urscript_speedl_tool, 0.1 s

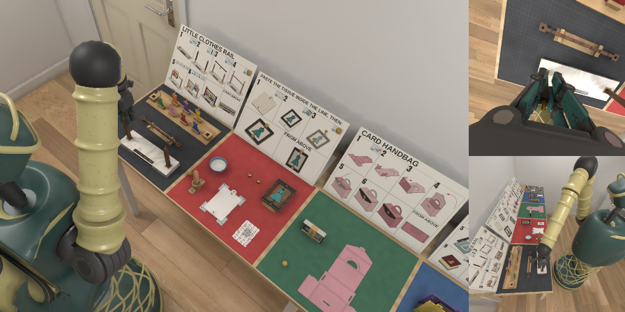R -382 1169 984, 1 100 0, 80 -1 -60, 13. Base. Camera 1310, 3 82 57, 100 -4 0

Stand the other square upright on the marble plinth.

speedl(in_tool([0.003, -0.001, 0.039, 0.00, 0.00, 0.00]), a=5)
rq_move(255)
set_base([0.000, 0.000, 0.00])
